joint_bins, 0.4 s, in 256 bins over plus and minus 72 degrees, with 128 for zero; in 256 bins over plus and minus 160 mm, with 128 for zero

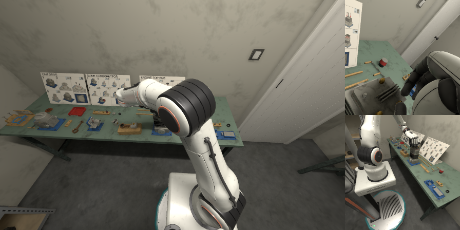R joints -47 27 97 -77 99 97, 545 251 1041, 10 -21 -97, 45 -86 24, 5, tips 25 48 155, 25 86 157, 9 63 104, -14 57 92, -31 56 84. Torso joints 571. Base. Head 3 49. Camera 19 164 1634, 65 3 -76, 5 -100 0

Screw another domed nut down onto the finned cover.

131 99 171 108 64 138 9 128 128 128 128 128 128 128 127 129 128 128 128 129 127 128 128 128 128 128 128 128
